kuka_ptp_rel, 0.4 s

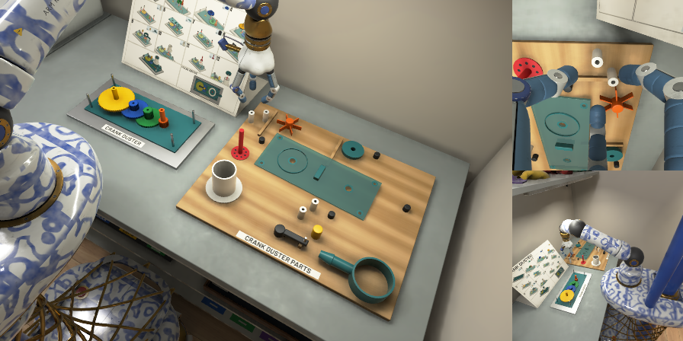R joints -7 63 -50 75 49 64 -20, 591 -199 113, 0 -1 -100, 88 -48 0, 46, tips 0 -30 147, 27 16 146, -27 16 146. Torso joints 592. Base. Camera -101 -532 785, 56 24 -79, 48 -87 7

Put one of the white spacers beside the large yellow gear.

PTP_REL {A1 0.98, A2 5.29, A3 1.80, A4 -0.66, A5 3.56, A6 -3.75, A7 -1.46}
GRIP(32.4)
SET_thumb({thumb_x 0.0, thumb_y 6.4, thumb_z 0.0})
SET_index({index_x -4.6, index_y -2.5, index_z 0.0})
SET_middle({middle_x 4.6, middle_y -2.5, middle_z 0.0})
SET_torso({t1 1.2})
